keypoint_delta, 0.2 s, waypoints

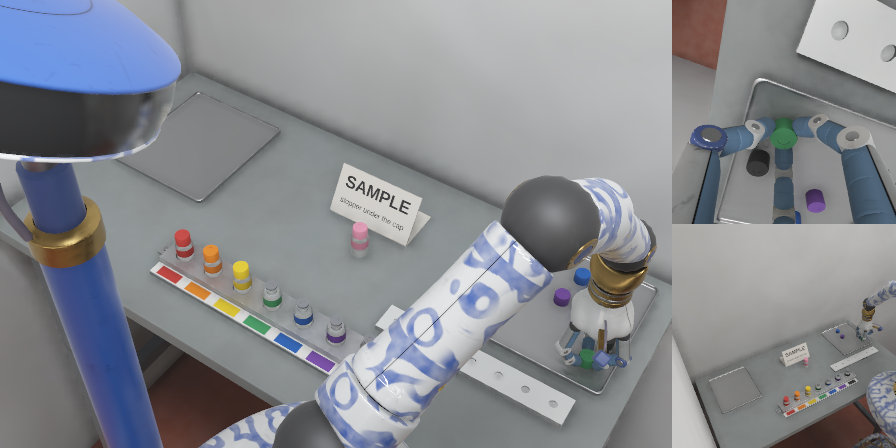R 376 1105 781, 0 100 0, -72 0 69, 19, tips 0 -18 145, 15 9 145, -16 9 146. Base. Camera 1134, 0 72 69, 100 0 0

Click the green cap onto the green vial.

R483468504489501510511500490t500511495i485492492m515492492 B500500500
